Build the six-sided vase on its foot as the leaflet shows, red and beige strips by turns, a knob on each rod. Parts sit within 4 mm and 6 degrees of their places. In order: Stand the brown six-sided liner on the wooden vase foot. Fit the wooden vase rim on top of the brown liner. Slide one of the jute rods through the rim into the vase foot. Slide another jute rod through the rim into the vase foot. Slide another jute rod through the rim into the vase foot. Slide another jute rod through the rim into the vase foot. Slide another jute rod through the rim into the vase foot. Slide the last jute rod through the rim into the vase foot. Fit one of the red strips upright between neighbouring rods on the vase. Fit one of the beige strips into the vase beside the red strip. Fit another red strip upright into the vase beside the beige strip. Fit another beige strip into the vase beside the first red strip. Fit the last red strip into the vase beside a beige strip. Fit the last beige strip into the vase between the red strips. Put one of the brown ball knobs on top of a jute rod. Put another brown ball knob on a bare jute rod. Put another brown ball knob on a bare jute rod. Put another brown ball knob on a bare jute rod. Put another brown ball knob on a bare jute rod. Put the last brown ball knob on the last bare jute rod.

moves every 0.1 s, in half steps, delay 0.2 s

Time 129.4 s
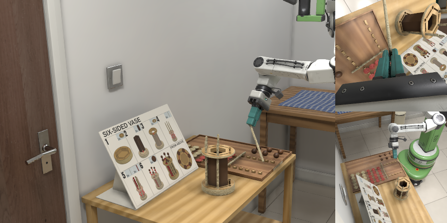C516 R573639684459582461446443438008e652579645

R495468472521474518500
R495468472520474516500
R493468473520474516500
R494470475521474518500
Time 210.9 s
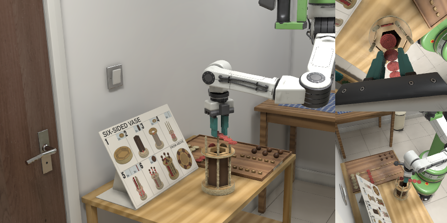C516 R537635641500600500591500540031e607584597

R501514502500498500500
R501530502500496500500
R501544502
R500550500
R500546500e504516507
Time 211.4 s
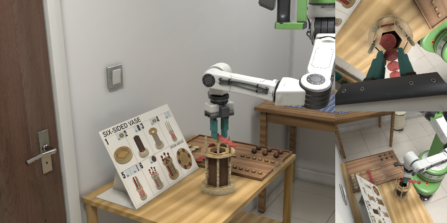C516 R537639641500600500591500542031e608587598

R500536500
R500524500
R500516500500500500507
R500508500
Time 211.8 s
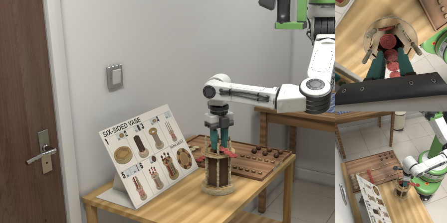C516 R537648641500600500591500542031e609590600

hold
hold
hold
hold
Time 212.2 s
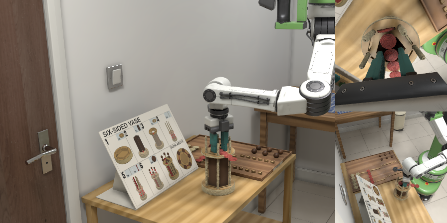C516 R537650641500600500591500542037e609591600

R500496500
R500480500
R502460499
R502434499
R501420498501502502497e493460483
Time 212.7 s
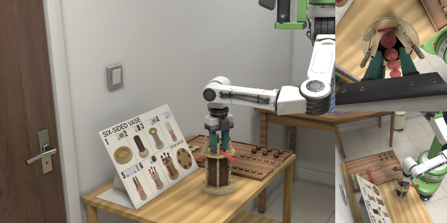C516 R537647641500600500591500542038e609589599

R504438491503512510500
R508468483507522517500
R511490480509528523500
R510498478509528523497
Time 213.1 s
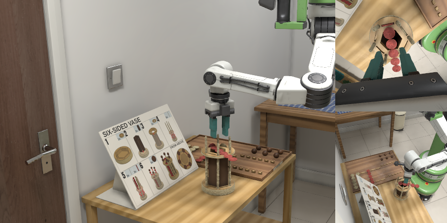C516 R538634640495600502593504537037e612584595

R510502478509528523500
R510502478509530523497
R510500478509530523500
R510500478509528523497e569516501
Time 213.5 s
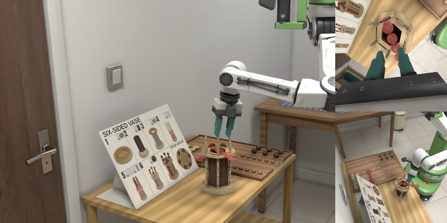C516 R540634635480597511597518517029e627588594

R510502478509528524500
R510502478509530524497
R510502478509530523500
R510502478509528523497
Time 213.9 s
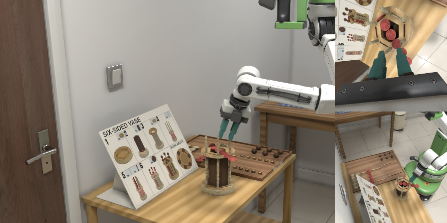C516 R542634630467592523594535498023e642593595

R510500478509528523500
R510502478509530523500
R510502478509530523500
R510502478509528523500
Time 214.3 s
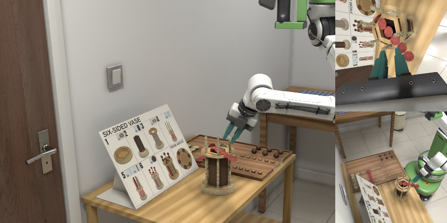C516 R544634626458583536584550481020e651598599

R510502478509528524500
R510502478509530524497
R509504481509530523500
R509508481507530523500
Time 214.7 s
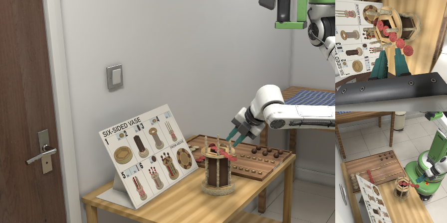C516 R546635621454573551569565469020e654604604

R508514483507528523497
R507518481509528523500
R508522483509530523500e478508502
R508522483509530523500e475504499
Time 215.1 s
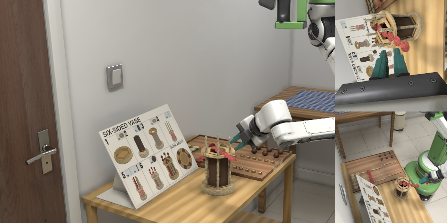C516 R548636617455563563551576461017e653607606

R508520485506526521500e471504500
R507518488505522517500e473502500
R504514493504516513500e479498498
R503508495502510508500e485498498
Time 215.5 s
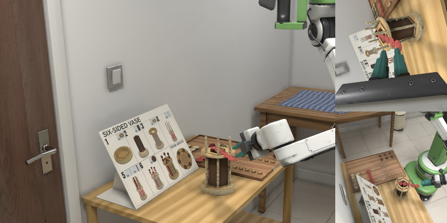C516 R550641613461550577527586457017e646608606

R501504498501504504500
hold
R500500500500502500500
hold
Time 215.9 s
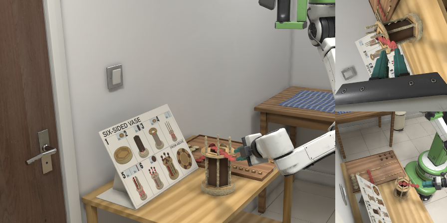C516 R550643612463547580519588457017e643608606

hold
hold
R500502500505498503500
R500506500512498505500
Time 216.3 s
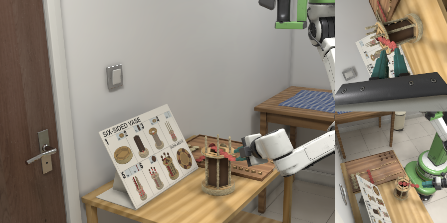C516 R550643612464547581519588457017e643608606

R499512502521500508500
R499514502527500513500
R497518505531500514500
R499518504534500515500
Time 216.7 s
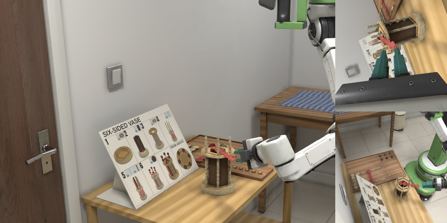C516 R550645612461536585515593468017e640612609

R498516507531500514500
R496512507524500512500
R494508514517500508500
R491506519514500506500
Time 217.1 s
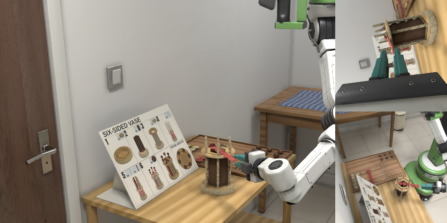C516 R550648613459511590505599490017e631615613

R490504524509500504500
R490502522507500502500
R493500512
R497500505
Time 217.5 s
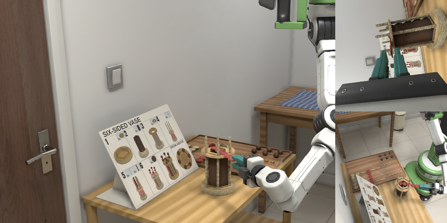C516 R548650617458501591501600499017e628618616

hold
R502498499500500500494
hold
R500500500
hold
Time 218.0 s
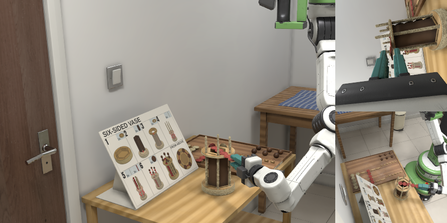C516 R547650618459500591500600500017e628618617

R500500500500500500495
R500498500500500500497
R500498500500500500497
hold
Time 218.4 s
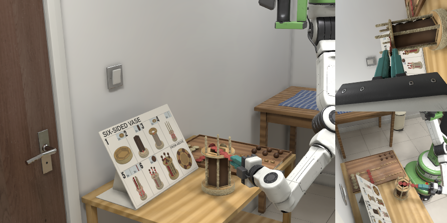C516 R547650618459500591500600500006e628618617

R500498500498500501497
R500490500493500498500
R501480498488500495500
R501466498481500491504e544490481
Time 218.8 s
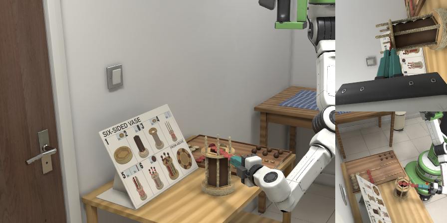C516 R547649618459502591501600498002e629618616

R501454498474500489500e551482475
R502446499469500486500e549478474
R501444502468500484500e540472472
R498444507466500485500e532466468
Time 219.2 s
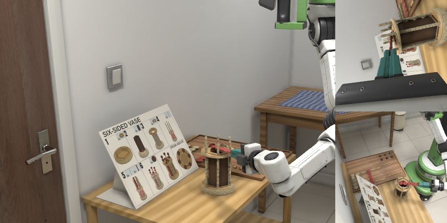C516 R547640618459522589509598480002e639615612

R496444509466500485500e525460464
R497446511468498484500e521456463
R499450513470494484500
R503456518474490481500
